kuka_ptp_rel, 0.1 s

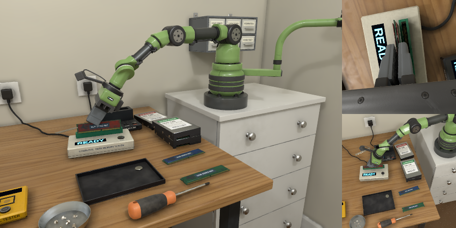R joints 38 85 40 -31 25 -151, 406 -353 92, 35 -47 -82, -80 -60 0, 4. Camera 1043 106 332, -91 -30 -29, -31 95 -1

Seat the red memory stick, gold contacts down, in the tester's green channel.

PTP_REL {A1 0.44, A2 -0.38, A3 0.91, A4 0.22, A5 -0.72, A6 -0.12}
GRIP(0.0)
